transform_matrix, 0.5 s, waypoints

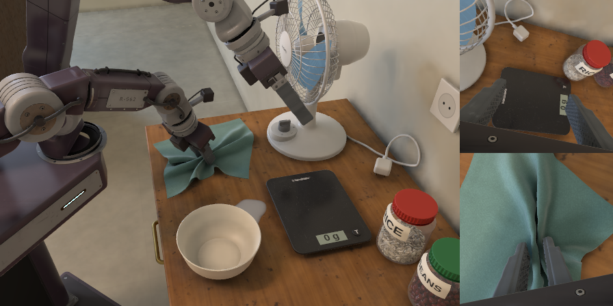R 251 410 17, 6 41 -91, 99 -14 0, 21. L 478 408 248, 53 28 -80, 63 -76 15, 80. Camera 729 -243 711, -40 65 -65, 85 53 0
right matrix: 0.129 0.990 0.061 0.251 0.900 -0.143 0.412 0.410 0.417 0.002 -0.909 0.017; gripper: 0.021
left matrix: 0.562 0.635 0.531 0.478 0.589 -0.757 0.282 0.408 0.581 0.154 -0.799 0.248; gripper: 0.080

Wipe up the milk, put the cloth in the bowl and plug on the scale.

right matrix: 0.126 0.990 0.057 0.251 0.905 -0.139 0.402 0.408 0.406 0.001 -0.914 0.011; gripper: 0.006
left matrix: 0.575 0.628 0.524 0.479 0.582 -0.764 0.278 0.409 0.576 0.145 -0.805 0.247
